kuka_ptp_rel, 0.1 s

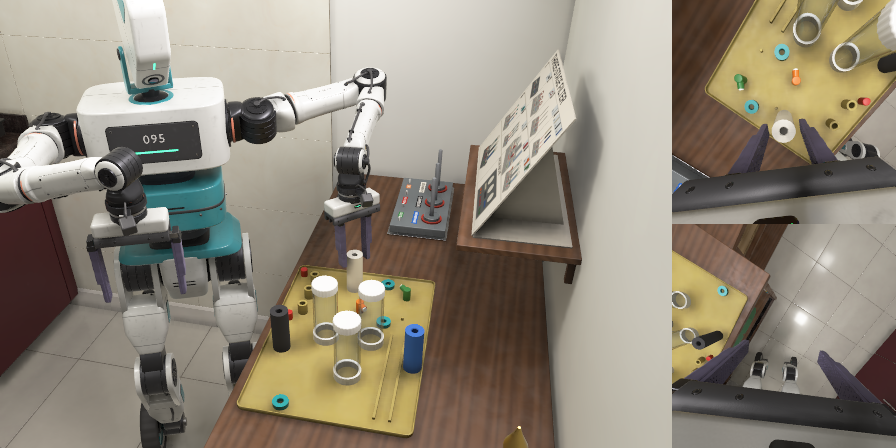R joints 95 7 -74 69 -91 107 -117, 508 -15 252, 0 0 -100, 0 -100 0, 128. L joints 67 109 -80 133 85 -74 47, 263 442 100, 6 3 -100, 37 -93 0, 56. Torso joints 388. Base. Camera 1506 192 985, -84 14 -53, 17 99 -1

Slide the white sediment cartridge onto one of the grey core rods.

L: PTP_REL {A1 -0.24, A2 -0.14, A3 -0.31, A4 -0.06, A5 -0.37, A6 0.41, A7 0.15}
